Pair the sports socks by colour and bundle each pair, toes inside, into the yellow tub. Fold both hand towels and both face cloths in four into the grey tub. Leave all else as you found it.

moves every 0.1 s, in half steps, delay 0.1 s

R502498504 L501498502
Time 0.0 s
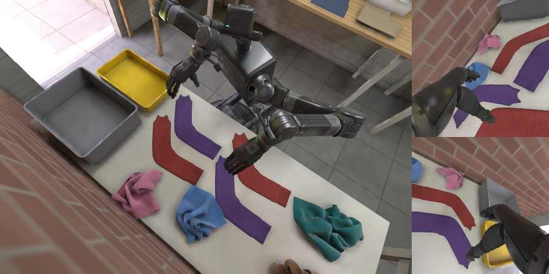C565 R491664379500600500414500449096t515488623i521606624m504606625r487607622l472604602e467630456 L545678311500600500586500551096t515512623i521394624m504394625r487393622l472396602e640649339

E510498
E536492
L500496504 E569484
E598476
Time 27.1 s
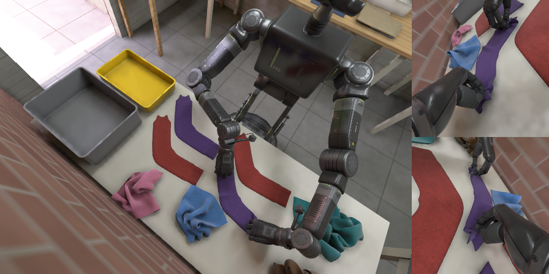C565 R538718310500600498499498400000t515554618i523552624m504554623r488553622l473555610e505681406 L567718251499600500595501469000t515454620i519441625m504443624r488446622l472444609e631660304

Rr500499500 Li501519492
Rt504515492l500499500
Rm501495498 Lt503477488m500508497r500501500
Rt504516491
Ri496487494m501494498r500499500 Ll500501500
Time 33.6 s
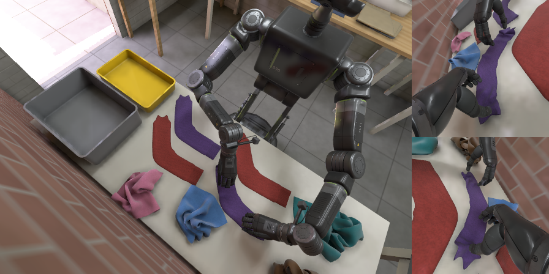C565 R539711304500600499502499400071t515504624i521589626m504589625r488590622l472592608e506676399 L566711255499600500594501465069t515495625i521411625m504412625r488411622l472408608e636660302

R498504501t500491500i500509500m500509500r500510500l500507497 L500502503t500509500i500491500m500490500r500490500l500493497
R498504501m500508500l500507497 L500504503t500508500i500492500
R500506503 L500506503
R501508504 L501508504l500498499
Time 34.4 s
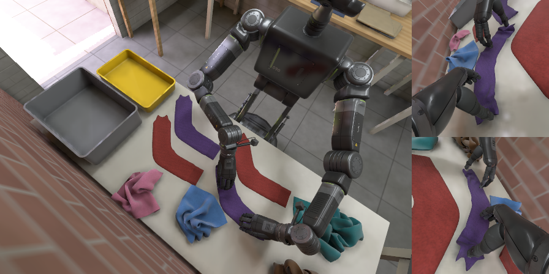C565 R539715304500600499502499400090t515494624i521599626m504599625r487600622l472599605e507678400 L566715255499600500594501465090t515506625i521401625m504401625r487401622l472401605e635661303

R500516503 L498516504
R500512503 L499510506
hold
L502500503
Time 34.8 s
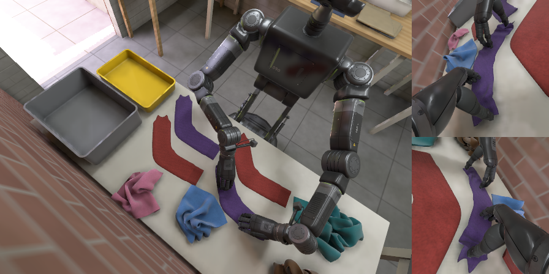C565 R539718304500600499502499400090t515494624i521599626m504599625r487600622l472599605e507679400 L566718255499600500593501465090t515506625i521401625m504401625r487401622l472401605e634663303

hold
Rt500501500m500499500 Lt501500500i500501500l500501500
R500500500r500496500l500497501 L500500503r500504500l500503501
R500500497t500512502i499495501m500497500r500494500l500496502 L497500502t501488502i499507501m500504500r500506500l500504502
R500500497t501525502i499488502m500493501 L495500504t501474502i499514502m500508500
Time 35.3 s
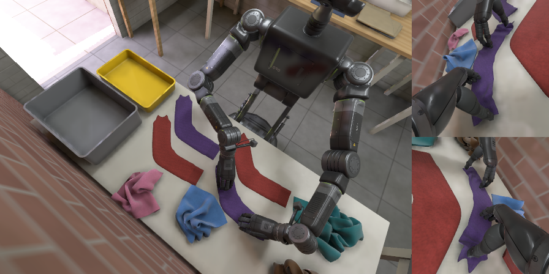C565 R539718303500600499502499400090t515494624i521599626m504599625r487599622l472598606e507679400 L566718255499600500594501465090t515506625i521401625m504401625r487401622l473404607e634663303

R499500496t502538499i499481501m500490500r500497500l500498501 L494500505t501461500i499520502m500511500r500503500
R499502496t502534497i500483501m500491500r500498500l500498501 L493502508t501467497i500517500m500509500r500503500l500501500
R499504496t502525494i500486498m500491499r500495500l500496502 L494502505t501478495i500513499m500508500r500504500l500503501
R498502497t501518492i500481495m500482498r500490500l500491502 L495502504t502481491i500522495m500520498r500509500l500508502
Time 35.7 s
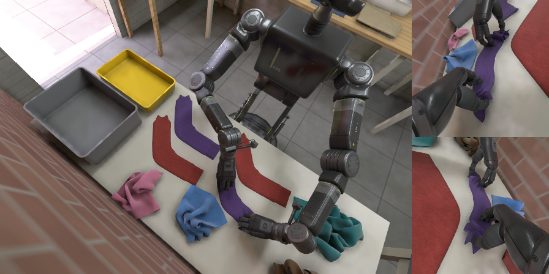C565 R539718302500600499503499400043t516528625i520583627m504589625r488594622l472595607e508679399 L564718256499600500594501465042t516472625i520418627m504412625r488407622l473406608e633662304

R499502498t500504497i500486497r500487500l500490502 L496500505t501490495i500520496r500512500l499509501
R500500497t499496500i500494498m500492499r500491500 L496500505t500499498i500512497m500513499r500509500
R500498497t499487504i500503501m500500501r500495500l500497500 L496498505t499511503i500498500m500501500r500505500l500503500
R500498497t499479504i500509501m500505501l500497500 L495498504t498521504i500490501m500495501r500504500l501504500
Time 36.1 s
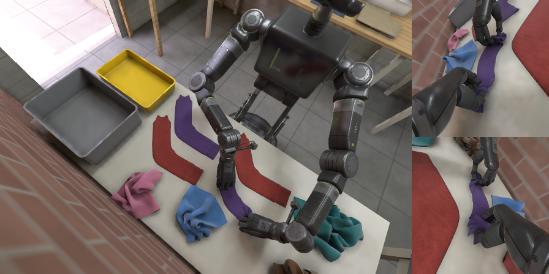C565 R539718301500600499502499400016t517540620i520568624m504573624r488581622l472584610e509679398 L563718256499600501593501464010t517458619i521435624m504430624r488419622l472416609e632663304

R499498496t499479504i500510502m500506502r500500499l500499500 L495498504t499522505i500487502m500491502r500502500l501503500
R499500496i501508501r500499500l500499500 L494498505t499515502m500494501r500502500l500504500
R498500497i501505500m500503501 L494498505t500507501i500492501m500495501r499500500l500500501
R498502497t500493500i501504500m500503500r500501500 L494500505t500505500i500493500m500495501r500498500l500498500
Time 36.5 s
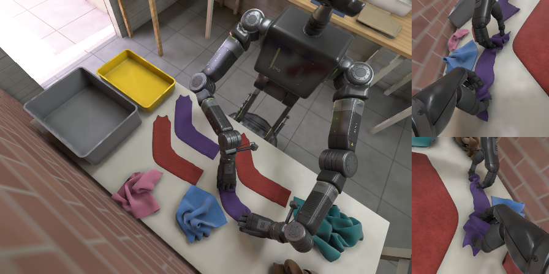C565 R540718300500600499502499400045t515518624i521578626m504578625r488579621l472582610e509679397 L562718256499600500593501465042t515481624i521424625m504424625r488422622l473420609e632662304

R499502496t500496500i500501500m501500500r500499500l500498500 L494500505t500501500i500497500m500498501r500501500l500501500
R499502496t499498500i500499500 L492500506r500501500l500501500
R500502497t500507500i500497500m500499500r500495500l500496500 L492500506t500497500i500499500m500499500r500503500
R500502497t501520497i499492499m500496499l500496500 L494500505t501487498i500505499m500503499r500504500l500504500
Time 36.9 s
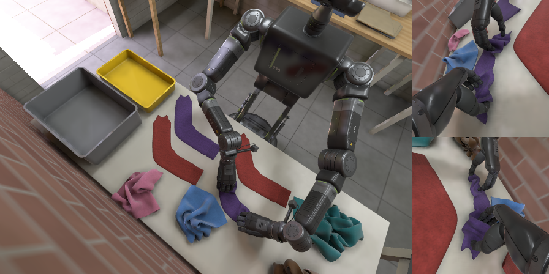C565 R539718298500600499502499400051t515513624i521580626m504579625r488578622l472580610e510678396 L561718257499600500594501465048t515484624i521420626m504422625r487422622l472420609e631662304

R499502496t502532493i499486498m500493499 L494500505t502476495i500512498m500506498
R499500496t503534489i499482496m500490498r500497500l500497500 L494500505t503467490i500519497m500510498r500503500l500504500
R499500496i500485496m500490498r500494500l500494500 L495498506t502473490i500517497m500510498r500504500l500504500
R500498497t501510497i500490498m500491499r500492500l500492500 L496498505t501483493i500513497m500510499r500506500l500506500
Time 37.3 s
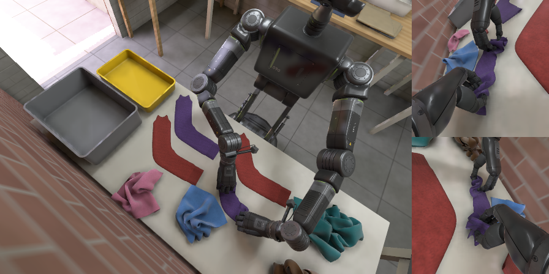C565 R539718297500600499502499400010t517543619i520566623m504571624r488574622l472576610e511678395 L560718257499600501593501465016t517460620i521432624m504428624r487426622l472424609e629662304

R500496497t500501501i500494499m500495500r500493500l500493500 L496496505t500495500i500508499r500507500l500507500
R500498497r500495500l500495500 L494496505t500498500r500506500l500506500
R499498496t499500501i500495499m500498500r500495500l500496500 L492498506t500499501i499507499m500504500r500505500l500505500
R500498497t499496502i500497500m500499501l501497500 Lt499502501i500504499r500504500l500504500
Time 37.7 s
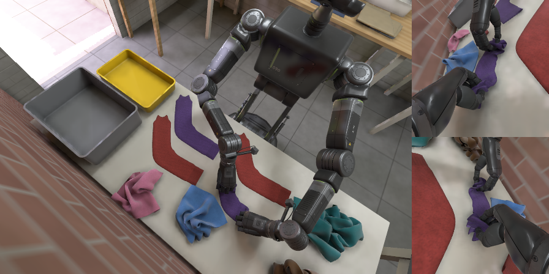C565 R539718296500600499502499400004t517545619i521563624m504564623r488565622l472567610e511678394 L559718258499600501594501465003t517454619i521436624m504435623r487434622l472432610e629662305

Rt499494503i500499501m500500501l501497500 Lt499504503i500502500m500501501r500503500l500503500
Rt499494503i500500501r500498500 Lt499505502i500501500r500503500l500503500
Rt499495502i500501501r500498500l500498500 Lt499505503i500499501
Rt499496502m500500501r500498500l500498500 Lt500505502r500502500l500502500
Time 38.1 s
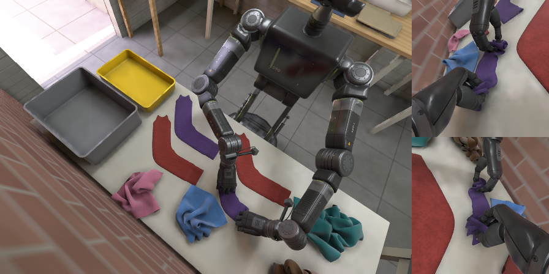C565 R539718295500600499502499400009t516539622i521562624m504563624r488562622l473563610e512677394 L558718258499600500594501465007t516459622i521438624m504437624r487438622l472436610e628662305

Rr500498500 Lt500504502
Rt500497501l500498500 Lm500500501r500502500l500502500
Rt500498500m500499500r500498500 Lt500502500
Lm500501501
hold
R500500500t500498500m500500501r500502500l500501500 L498500504t500502500m500499500r500499500l500498500
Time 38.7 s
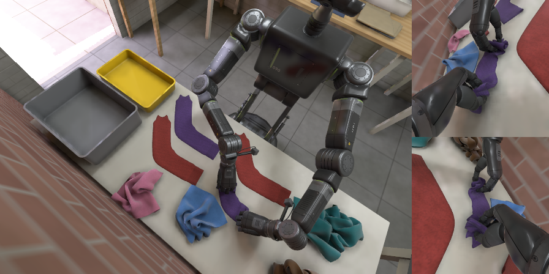C565 R540718295500600499502499400013t515535624i521562625m504563625r488558622l473560610e512677394 L558718258499600500594501465013t515465624i521437625m504438625r487441622l472440610e628662305

R500500497t500497501i500499501m500499501r500504500l500504500 L496500505t500503501i500501501m500501500r500496500l501496500
R499500496t500502500i501500500m500501500r500501500l500500499 L496500505m500500501
Rt501509498i500497499m500499499r500498500l500498500 L495500506t500499501m500502501r500500499l500501500
R499500498t502519493i500492497m500496498l500497500 L494500505t500493499i500502500m500501500r500505500l500505500
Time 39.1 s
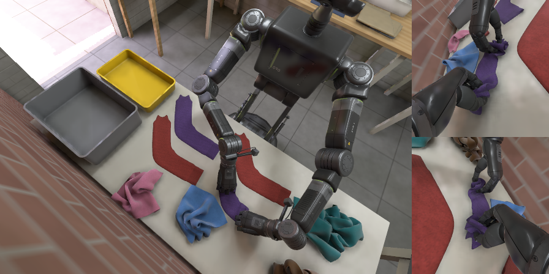C565 R540718294500600499502499400012t515534624i521561625m504562625r488560622l472562609e512677393 L557718258499600500594501465014t515468625i521439625m504439625r487438622l473436610e628662305

R499500496t503525490i499488496m500493498r500498500 L494500505t502481494i500508497m500504498r500506500l500506500
Rt503525488i499486495m500493498 L495500506t503472488i499514495m500507497r500505500l500505500
R500498497t503525488m500494498r500499500 L496500505t503473486i499515494m500508497r500503500
R500498497t503526486i500485494m500493497r500498500l500498500 L496498505t503473486i499515494
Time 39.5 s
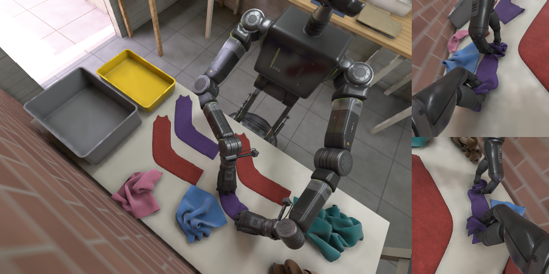C565 R540718293500600499502499400002t516542622i520559624m504559624r488558622l472560609e513677392 L556718259499600500593501465001t516458622i520443624m504443624r487444622l472443610e627662305

R499500496i500484494 L496498505t504474486i500516493r500501500
Rm501492497r500498500l500498500 Lt504474486i500517493m501506497r500501500l500501500
Rt503526486 L498500504r500501500
Li498518493r500501500
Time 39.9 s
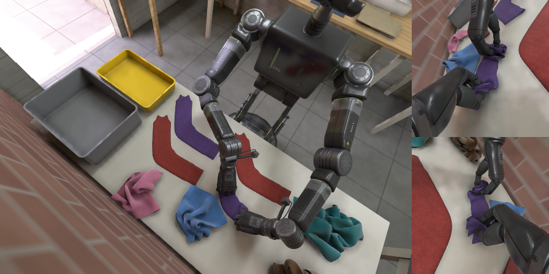C565 R540718292500600499502499400001t516543622i521559624m504559624r488556622l472557609e513676392 L556718259499600500594501465000t516457622i522442625m504445624r487446622l472444610e627662305

Ri499483494r500499500l500499500 Lm500506497r500501500l500501500
Rt503527486 Lt503474487
R500500503m500491497
Rr500499500 Lt504474486m500507497r500501500
Rl500499500 Lt504474486i499519492
R500498503t503528485i497483493 L501496502
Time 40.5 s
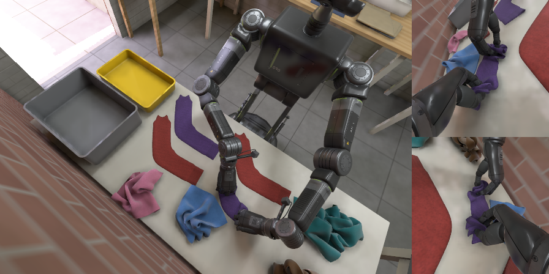C565 R539718292500600499502499400001t517542622i523558625m505558625r488554622l472556609e513676392 L556718259499600501593501465000t516456622i521442625m504445624r487447622l472445610e626662305

R501486504m500491496 L501486504l500501500
R501476504 L501474504t503474486
R504468505 L502468506
R504466505r500499500 L502464506
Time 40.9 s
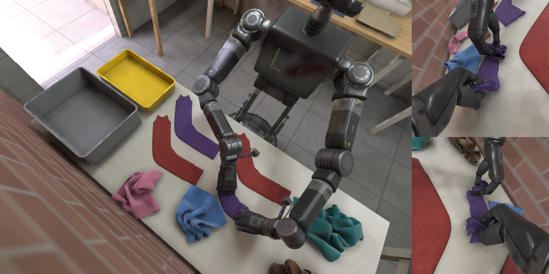C565 R540715293500600499502499400001t515542622i519559625m504558624r488554622l472555609e513676392 L556715259499600500594501465000t516455622i524442625m503446624r487448622l472446610e628662305

R502466506 L504466505r500501500
R499468506 L504466505
R501466504e491482495 L502468506
R501470504e494482495 L502470506e505484494
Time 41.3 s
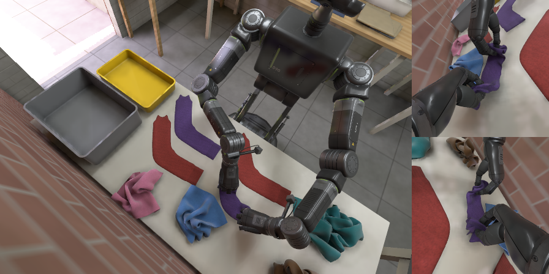C565 R540709293500600499502499400001t515542622i519559625m504558624r488553622l472555609e512674391 L556709260499600500594501465000t516455622i524442625m503446624r487448622l472446610e631660303

R501482504e498490497 L501480504e502486496
hold
R500498503
hold
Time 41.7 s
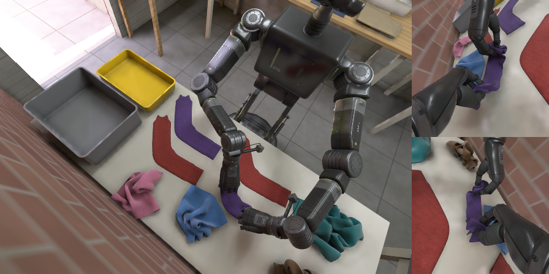C565 R540706294500600499502499400001t515542622i519559625m504558624r488553622l472555609e511671391 L556706260499600500594501465000t516455622i524442625m503446624r487449622l472446610e632658303

hold
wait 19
R490488520 L490490520
R482480539 L482480539
R477478548 L477476548
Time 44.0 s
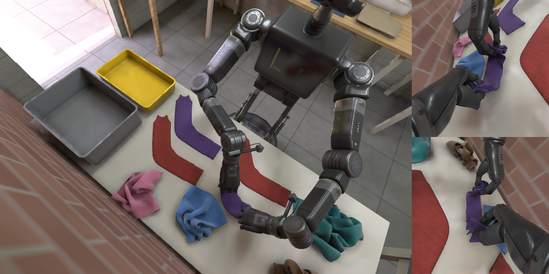C565 R540705294500600499503499400001t515542622i519559625m504558624r488553622l472555609e510671392 L556705261499600501594501465000t516455622i524442625m503446624r487449622l472446610e633659303

R477480548 L477476548
R476480547 L477480548
R474484548 L476484547
R472488549 L474488551
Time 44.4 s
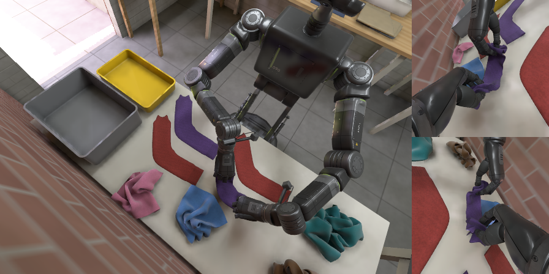C565 R535701304500600499502499400001t515542622i519559625m504558624r488553622l472555609e503672399 L550701270499600500594501465000t516455622i524442625m503446624r487449622l472446610e635660303

R472492552 L472490552
R471494553 L472494555500502500500
R466496557 L469498557
R464500561e468496560 L465500563500502500500e485504504
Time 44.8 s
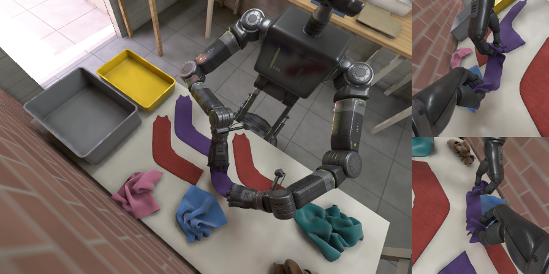C565 R528699314500600499502499400001t515542622i519559625m504558624r488553622l472555609e497673409 L544699280499600500593501464000t516455622i524442625m503446624r487449622l472446610e634662303

R459500565 L462500565500502500500
R456500567 L462498568500504500500
R454500571 L458500573501504502500
R454502574 L457502574501504502500
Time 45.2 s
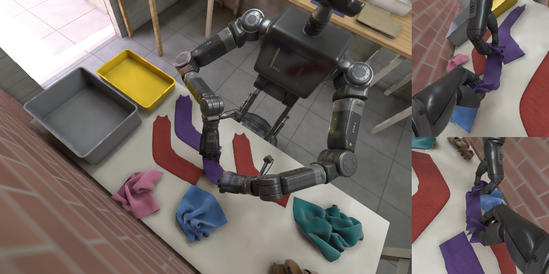C565 R520700327500600499502499400001t515542622i519559625m504558624r488553622l472555609e490672422 L536700293499600500593501463000t516455622i524442625m503446624r487449622l472446610e630663304

R452502575 L455502576500504500500
R451504574 L455502576500506500500
R451504574 L455502576500506500500
R452504572 L457504572498506501500
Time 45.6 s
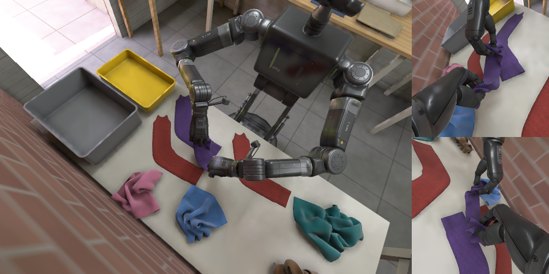C565 R509701342500600499502499400001t515542622i519559625m504558624r488553622l472555609e486670440 L526701309499600501591501460000t516455622i524442625m503446624r487449622l472446610e623665308

R452502572 L458502570500506503500e458500520
R456504570 L460504569501506502500e459498522
R459504568 L462504568
R462506562500500500500 L466506564500504500500
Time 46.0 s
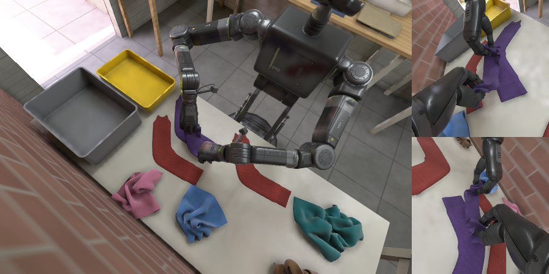C565 R498702357500600499502499400001t515542622i519559625m504558624r488553622l472555609e484664458 L516702323499600501590501456000t516455622i525442625m503446624r487449622l472446610e614665312

R464506558 L470506559498506501500
R468506553 L473506554
R472506549 L477506548500504500500
R478506543 L481506540501504502500
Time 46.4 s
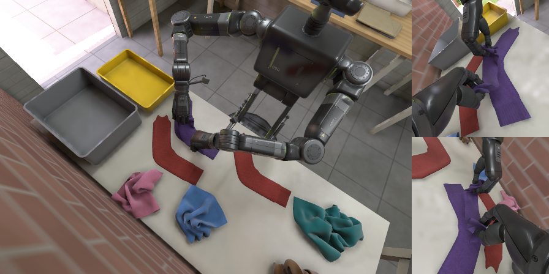C565 R490704369500600498502498400001t515542622i519559625m504558624r488553622l472555609e485657471 L509704336499600500588501453000t516455622i525442625m503446624r487449622l472446610e606666317

R484506535 L486506534
R490508526 L492506526500502500500
R496508518 L498506520
R504510512 L504508512
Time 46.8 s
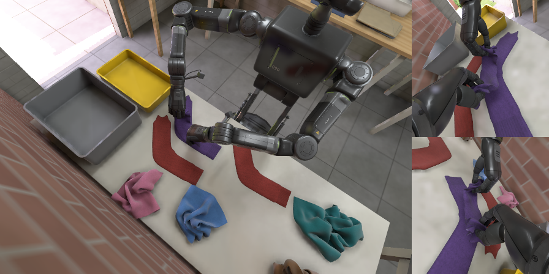C565 R485705376500600498502498400001t515542622i519559625m504558624r488553622l472555609e487652479 L505705343499600501587501451000t516455622i525442625m503446624r487449622l472446610e602667321

R507510509 L507510509
R508512507 L508512507
R508516507 L508516507
R508518507 L508520507
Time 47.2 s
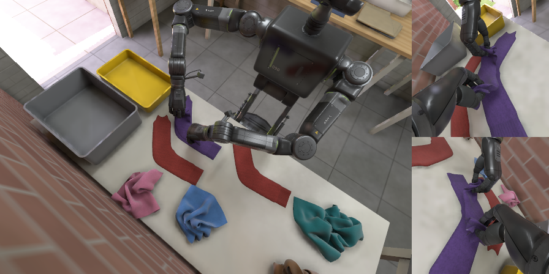C565 R486708379500600499502499400001t515542622i519559625m504558624r488553622l472555609e487651480 L505708345499600501587501451000t516455622i525442625m503446624r487449622l472446610e602669321

R506520505 L506520505
R506520505 L505520504
R505522504 L505522504
R505524504 L505526504
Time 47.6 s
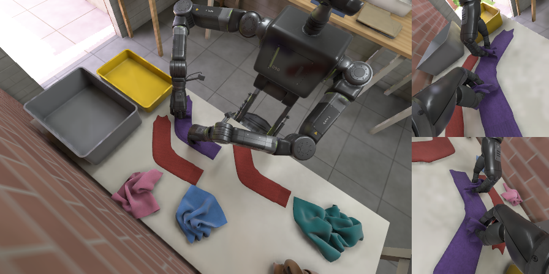C565 R487713380500600499503499400001t515542622i519559625m504558624r488553622l472555609e488652481 L506712346499600501587501451000t516455622i525442625m503446624r487449622l472446610e603671322

R504522502 L504522502
R503514500 L503512500
L503504500
Ri501482493
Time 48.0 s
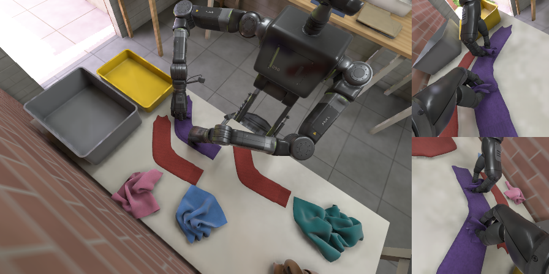C565 R487717380500600499503499400001t515542622i519559625m504558624r488553622l472555609e488653481 L506717347499600501587501451000t516455621i525442625m503446624r487449622l472446610e604673323

L503500500m501507497
hold
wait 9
R502498503t503526487i498484493m500492497 L504500499i495519493
R502500506t502522490i498486495m500493498 L506500498t502484492i496514495m501504498r500498500l500498500
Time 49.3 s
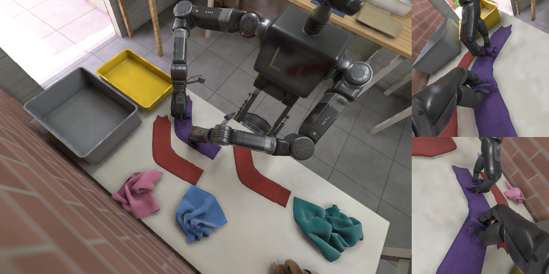C565 R487717380500600499502499400001t516542622i522558625m504558624r488553622l472555609e488653481 L506717347499600501587501451000t516455621i525442625m504446624r487449622l472446610e604674323

R502500506t501515494i499489497m500495499r500501500l500501500 L508500497t501500500i497505498m500498500r500494500l500495500
R502500506t500502499i500496499m500499500r500505500l500505500 L509500495t500510503i499500500m500496502r500492500
R502500506t499491501i501502500m500504500r500508499l501506500 L508500497t500514503i499497500m500493501r500492500l500493500
R503502508t499493501i500501500m500502500r500505500l500505500 L508500497t500512503i500498500m500495501r500496500l501495500
